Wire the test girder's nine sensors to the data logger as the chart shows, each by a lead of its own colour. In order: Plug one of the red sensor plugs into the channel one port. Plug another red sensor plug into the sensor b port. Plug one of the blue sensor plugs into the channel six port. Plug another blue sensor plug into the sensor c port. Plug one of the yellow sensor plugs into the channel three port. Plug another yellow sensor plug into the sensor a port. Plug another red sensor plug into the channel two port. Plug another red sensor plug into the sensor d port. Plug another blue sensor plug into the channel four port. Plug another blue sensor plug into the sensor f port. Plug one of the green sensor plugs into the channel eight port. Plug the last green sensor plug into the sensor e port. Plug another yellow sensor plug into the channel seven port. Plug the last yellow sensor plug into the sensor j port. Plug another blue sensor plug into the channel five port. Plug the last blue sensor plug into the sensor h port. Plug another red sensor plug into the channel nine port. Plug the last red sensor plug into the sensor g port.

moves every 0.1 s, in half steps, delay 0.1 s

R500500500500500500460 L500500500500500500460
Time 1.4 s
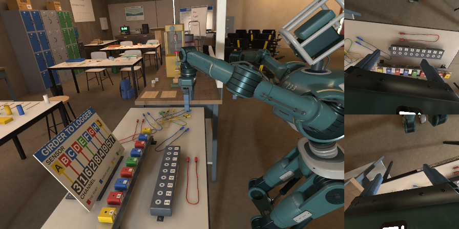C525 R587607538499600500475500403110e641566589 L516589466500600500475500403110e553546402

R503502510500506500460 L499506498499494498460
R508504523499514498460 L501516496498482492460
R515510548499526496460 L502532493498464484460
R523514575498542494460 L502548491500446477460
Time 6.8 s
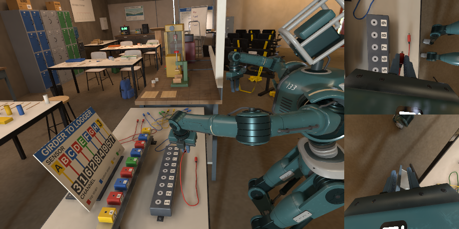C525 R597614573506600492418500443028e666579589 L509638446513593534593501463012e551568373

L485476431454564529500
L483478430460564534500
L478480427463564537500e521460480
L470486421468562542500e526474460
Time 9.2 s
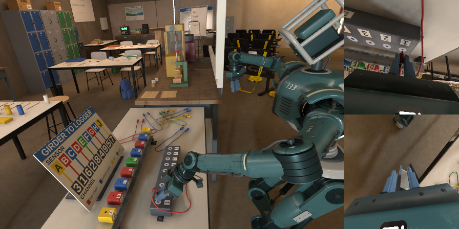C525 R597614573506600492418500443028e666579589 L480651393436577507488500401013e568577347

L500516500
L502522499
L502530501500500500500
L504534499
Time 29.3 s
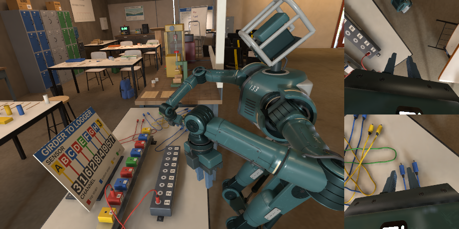C525 R507660548537579549580500440028e540582561 L520614371508600505554500416029e578578331

R503518506e500508500
R500510502e500502498
Re500504500
hold
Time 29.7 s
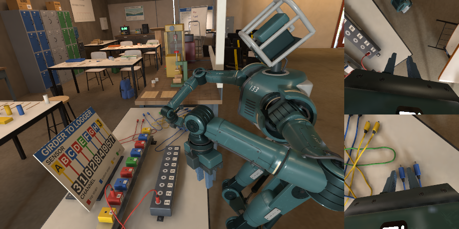C525 R508664550537579549580500440028e540583561 L520614371508600505554500416029e578578331

hold
hold
hold
R500506500498500500472
hold
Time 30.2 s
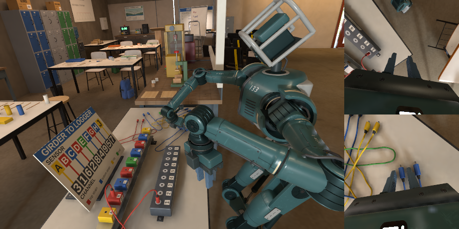C525 R508664550537579550580500440028e540583561 L520614371508600505554500416029e577578331

hold
hold
hold
hold
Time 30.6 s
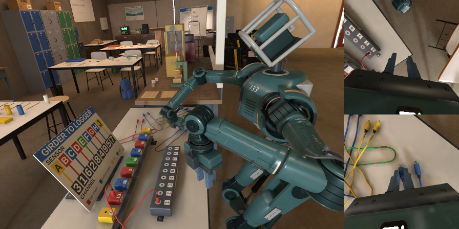C525 R508664550537579549580501440012e540583561 L520614371508600505554500416029e577578331

R502494498
R499476496
R496444488498502500500
R494412473495506505500e507448509
R495406448485514512500e512442513
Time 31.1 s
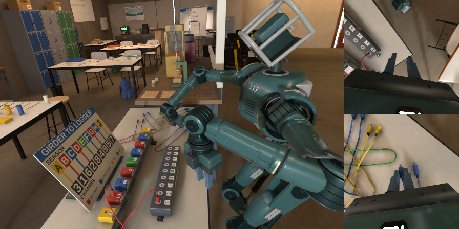C525 R508658549537579548580500439012e541580562 L520614371508600505554500416029e577578331

R499422421475522522500e519456522
R505446402468530531500e522470525
R506464392465534537500
R507476386465534541500
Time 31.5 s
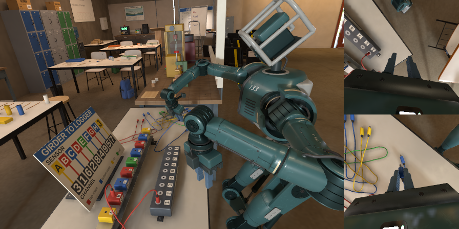C525 R508641533529591529569501428012e545570566 L520614371508600505554500416029e578578331

R507480386467536543500
R505478386472536544500e509486507
R505478384474536548500e499478492
R502478383476534550500
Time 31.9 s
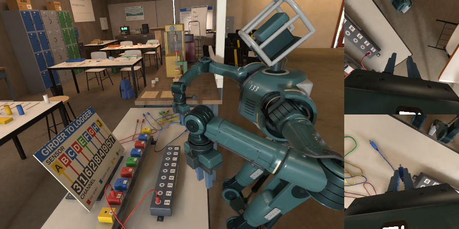C525 R509636508501600502547501412012e548567570 L520614371508600505554500416029e578578331

R498480383481534551500
R488486385485534551500
R472492385487534550500
R456500387491532550500
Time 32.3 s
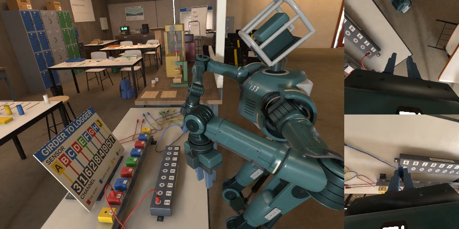C525 R509632483463593493522502403012e542563559 L520614371508600505554500416029e578578331

R443508393494530547500e451516359
R434518398496528543500e464528355
R429532405499526540500e478544354
R436544426503520534500
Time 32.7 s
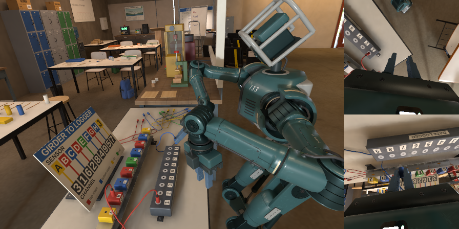C525 R497633459433574501499500400012e531567530 L520614371508600505554500416029e577578331

R454554458501512522500
R472550486
R486532498500502502500
R494514503
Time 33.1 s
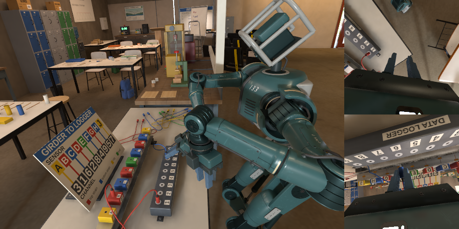C525 R487642448422562509488500401012e530578512 L520614371508600505554500416029e578578331

R498506502
hold
hold
hold
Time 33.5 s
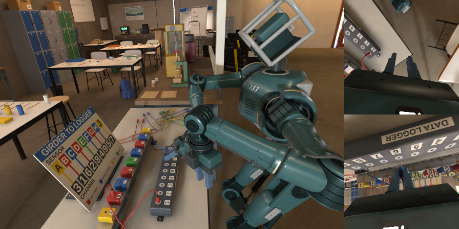C525 R486645448422562509488500401012e530579511 L520614371508600505554500416029e578578331

hold
hold
hold
hold
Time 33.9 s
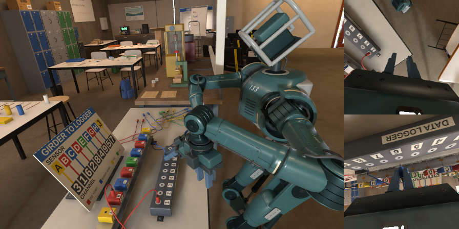C525 R486645448422562509488500401012e530579511 L520614371508600505554500416029e578578331

hold
hold
hold
hold
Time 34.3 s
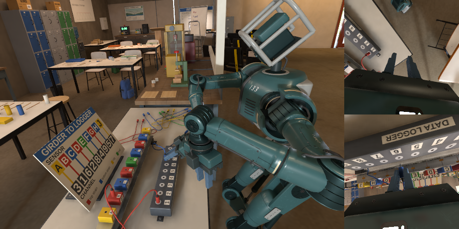C525 R486645448422562509488500401012e530579511 L520614371508600505554500416029e578578331

R502512500
R502522500
R502520498
R502514498e501502492
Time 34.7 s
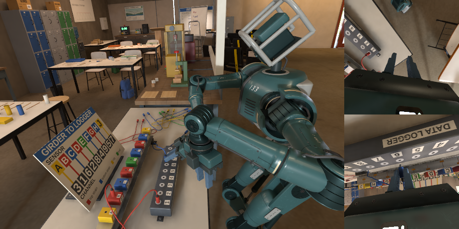C525 R486648448422562510488500401012e530581511 L520614371508600505554500416029e578578331

R502512500
R500514502
R500522502
R502528502
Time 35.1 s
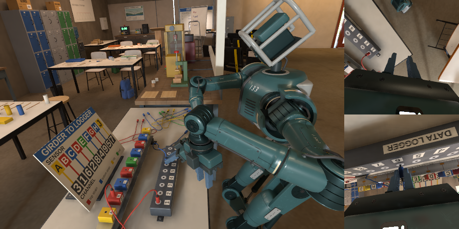C525 R486650448422561509488500401012e530582510 L520614371508600505554500416029e578578331

R502530502
R503532504e501528506
hold
hold
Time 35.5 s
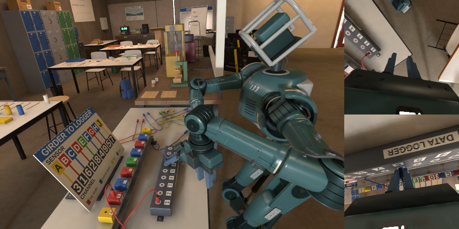C525 R486652448420559509488499401012e530585509 L521614371508600505554500416029e578578331

hold
hold
R502516502
R500508500
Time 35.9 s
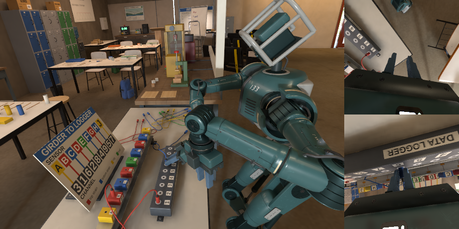C525 R486652448420559509488499401012e530585510 L521614371508600505554500416029e578578331

R500502500
R500498500
hold
hold
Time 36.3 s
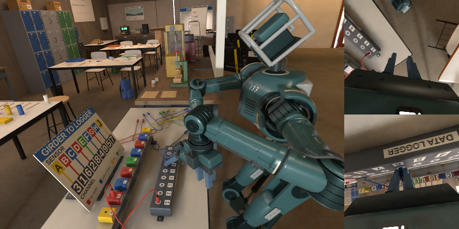C525 R486652448422561509488500401012e530585510 L520614371508600505554500416029e578578331

R500498500500500500517
hold
hold
hold
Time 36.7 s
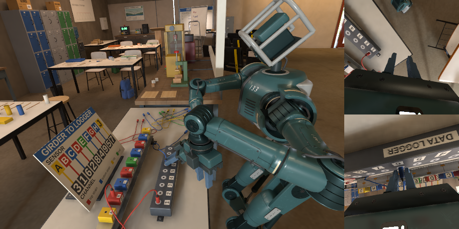C525 R486652448422562509488500401022e530585511 L520614371508600505554500416029e578578331

hold
R500500500
R508492499
R520478497
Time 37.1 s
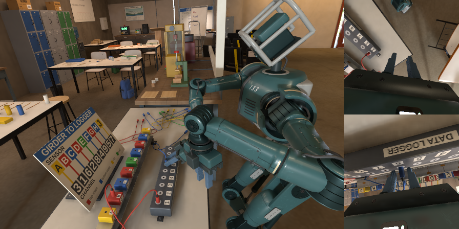C525 R486652448422562509488500401029e530585511 L520614371508600505554500416029e578578331

R534450497e498468500 L499502510
R546416494e500444502 L498506529501498496500
R545400508500502498500 L496510559505494493500
R535398536499506492500 L494516592509490489500
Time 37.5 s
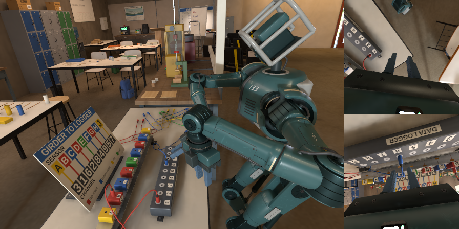C525 R495638447422562509488500401029e530577511 L520615376510599506556500417029e576576331

R531418568498512484500 L491520614510490487500
R537452598497516478500e506466592 L490522622510490487500e422450537
R544476615495520475500e512478607 L491522624512488486500e419454545
R545486623494520473500e520490616 L491522626514486486500e420462553
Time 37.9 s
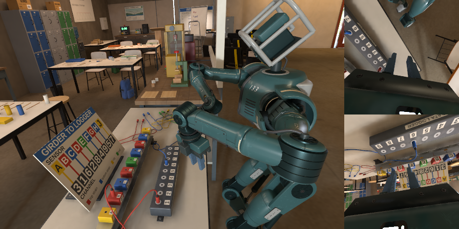C525 R503623464432572514479500402029e530567526 L518619400519597514562499421029e561567337

R547492623494520473500e530498621 L491524626514488486500
R547492623492522473500e543500621 L491522626513488488500
R547492623490522473500e557504625 L491520626515488488500
R547492623490520473500e573506625 L491522624515488488500
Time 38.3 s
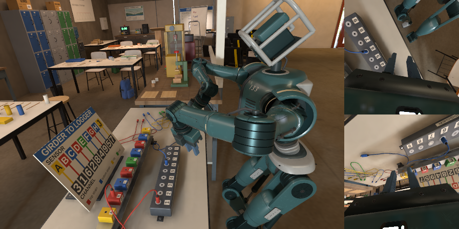C525 R513621490450585518465499406029e537566552 L516624428527593525569499428029e543560351

R547492623490520473500e589508621 L489522625515488488500
R547492623488520473500e604512611 L489520627515488490500
R549492623486520474500 L491520626515486490500
R549492623486520474500 L491522624517486490500
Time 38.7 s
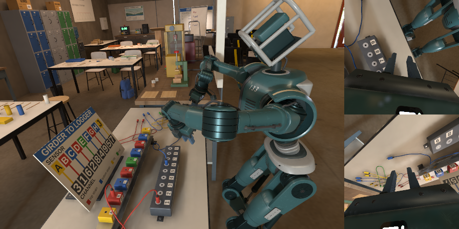C525 R524619517470594516452499412029e557568579 L514629455533587536575499434029e528561368

R547490623487520476500 L489522625517488490500
R547490623485522476500 L489520625517488490500e463534586
R547492623485522476500 L489520627517488490500
R547492623483520476500 L489520625517488492500
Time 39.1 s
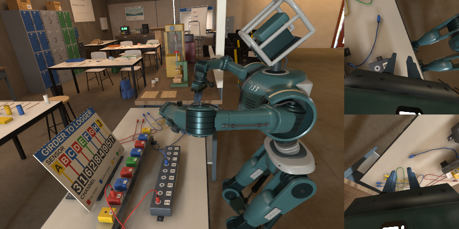C525 R534616544489599507439499421029e586573595 L512634483536579549581499441029e519568386

R546492617483518478500 L487522625515486492500
R543490609485518480500 L487522625515486492500
R534494586488514485500 L490530622517488492500
R519496550493508491500 L490542616517488494500e508560592
